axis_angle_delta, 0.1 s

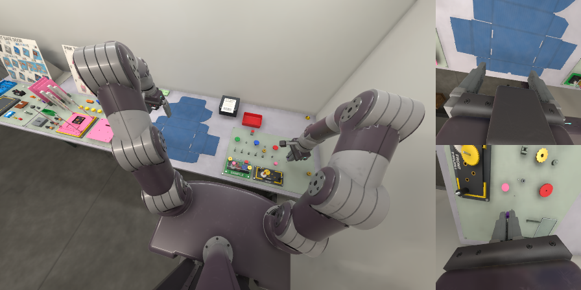R 397 -266 77, 0 0 -100, 94 33 0, 7. L 417 416 213, 0 0 -100, 0 -100 0, 94. Base. Camera 7 16 753, 48 12 -87, 24 -97 0

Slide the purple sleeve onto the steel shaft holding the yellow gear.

right position: -3.6 3.9 1.0; rotation: 0.44 0.76 0.49 0.9; gripper: 0.0
left position: 0.0 0.0 0.0; rotation: -0.04 -1.00 -0.02 0.1
base: 0.0 0.0 0.0
